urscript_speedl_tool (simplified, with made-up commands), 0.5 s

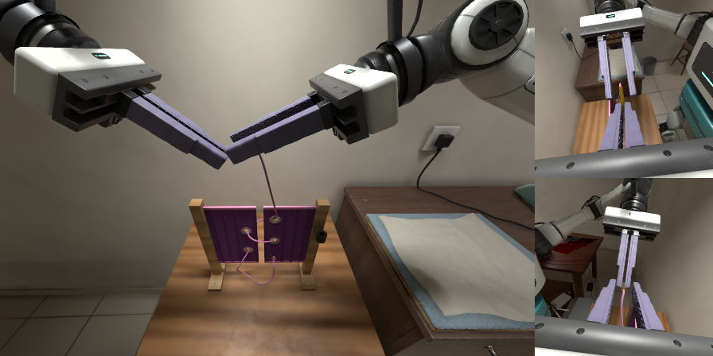R -38 104 224, -90 43 -1, -1 0 100, 32. L -70 120 223, 77 64 0, 1 0 -100, 5. Base. Head 0 35. Camera 1374, 0 58 82, 100 0 0

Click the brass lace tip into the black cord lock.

right: speedl(in_tool([-0.003, -0.002, -0.001, 0.00, 0.12, 0.01]), a=5)
right: rq_move(248)
left: speedl(in_tool([0.000, 0.000, 0.000, 0.00, 0.00, 0.00]), a=5)
left: rq_move(254)
set_base([0.000, 0.000, 0.000])
set_head([0.00, 0.00])
